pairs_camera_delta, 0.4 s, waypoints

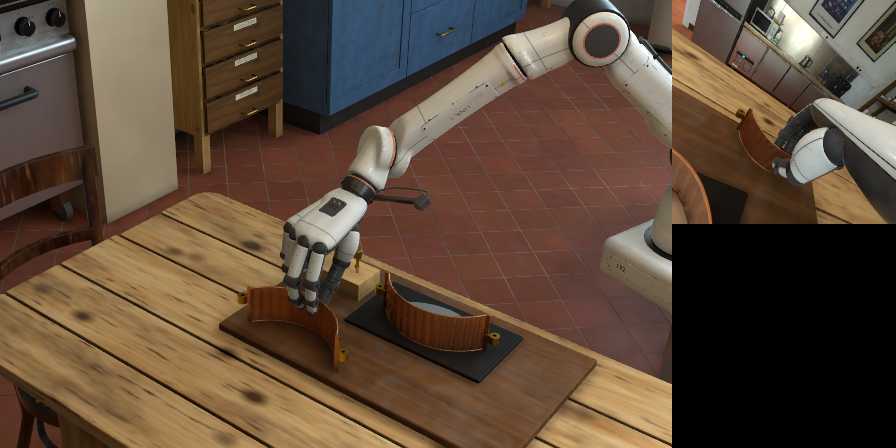R -35 132 1698, -21 93 30, -63 11 -77, 16, tips 22 49 176, 34 86 178, 9 87 178, -14 57 94, -30 55 84. Base. Camera 1055, 3 -86 -50

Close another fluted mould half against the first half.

position x=+0 y=+8 z=+6 rotation rx=+0.0 ry=+0.0 rz=+0.2 grip=-13 thumb thumb_x=+0 thumb_y=+6 thumb_z=+1 index index_x=+0 index_y=-9 index_z=+0 middle middle_x=+0 middle_y=-8 middle_z=+0 ring ring_x=+0 ring_y=+0 ring_z=+0 little little_x=+0 little_y=+0 little_z=+0
